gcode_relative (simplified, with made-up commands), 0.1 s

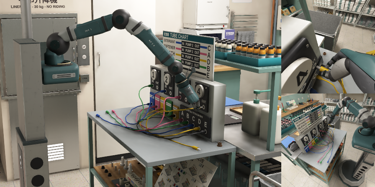R 683 -312 181, 49 40 -78, -1 -89 -46, 2, tips 17 35 124, 17 59 125, 7 45 63. Camera -392 -2022 707, 40 89 -22, 91 -41 0

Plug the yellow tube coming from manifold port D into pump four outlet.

G91 G1 X0.0 Y0.0 Z0.0 A0.0 B0.0 C0.0 S0.0
M100 (thumb) -1.0 -7.0 4.0
M100 (index) -2.0 7.1 4.1
M100 (middle) 0.0 0.9 -1.0
